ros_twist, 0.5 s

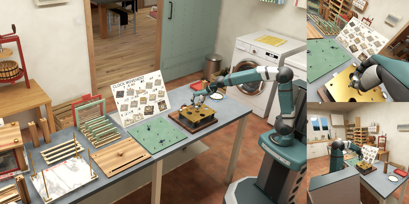R 408 -426 164, 20 7 -98, 36 -93 0, 17, tips 15 31 125, 21 63 126, 4 63 125. Base. Camera 1505 780 1186, -45 -72 -53, -86 52 3

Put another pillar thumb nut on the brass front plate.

twist: {linear: {x: 0.073, y: 0.068, z: -0.075}, angular: {x: 0.00, y: 0.00, z: 0.16}}
gripper: {position: 0.002}
thumb: {thumb_x: 0.000, thumb_y: 0.000, thumb_z: 0.000}
index: {index_x: 0.000, index_y: 0.000, index_z: 0.000}
middle: {middle_x: 0.000, middle_y: 0.000, middle_z: 0.000}
cmd_vel: {linear: {x: 0.000, y: 0.000}, angular: {z: 0.000}}
